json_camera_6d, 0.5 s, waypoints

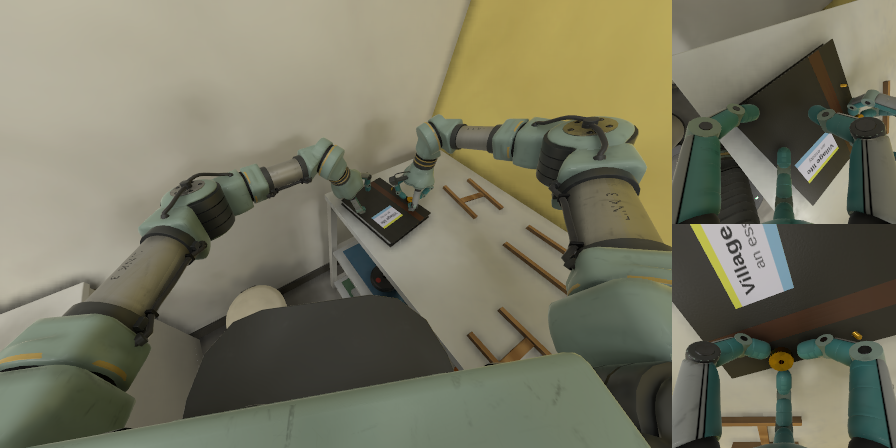R 247 -75 748, 0 63 78, 17 -77 62, 33, tips 0 -25 133, 21 12 132, -21 12 132. L 74 -86 726, 41 27 87, 66 -75 -8, 64, tips 0 40 146, 35 -20 147, -35 -20 147. Base. Head -8 51. Camera 1339, 0 -63 -78
{"right": {"position": [0.247, -0.075, 0.748], "rotation": [-0.986, -0.129, 0.104, 0.166, -0.769, 0.617], "gripper": 0.033, "thumb": [0.000, -0.025, 0.133], "index": [0.021, 0.012, 0.132], "middle": [-0.021, 0.012, 0.132]}, "left": {"position": [0.074, -0.086, 0.726], "rotation": [-0.625, -0.607, 0.491, 0.661, -0.746, -0.080], "gripper": 0.064, "thumb": [0.000, 0.040, 0.146], "index": [0.035, -0.020, 0.147], "middle": [-0.035, -0.020, 0.147]}, "base": [0.000, 0.000, 0.000], "head": [-0.141, 0.889]}

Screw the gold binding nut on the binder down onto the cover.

{"right": {"position": [0.247, -0.075, 0.749], "rotation": [-0.830, -0.430, 0.356, 0.558, -0.647, 0.520], "gripper": 0.003, "thumb": [0.000, -0.012, 0.127], "index": [0.003, 0.001, 0.122], "middle": [-0.002, 0.001, 0.122]}, "left": {"position": [0.075, -0.081, 0.731], "rotation": [-0.626, -0.607, 0.490, 0.661, -0.746, -0.079], "gripper": 0.071, "thumb": [0.000, 0.040, 0.147], "index": [0.037, -0.023, 0.148], "middle": [-0.039, -0.027, 0.148]}, "base": [0.000, 0.000, 0.000], "head": [-0.141, 0.889]}
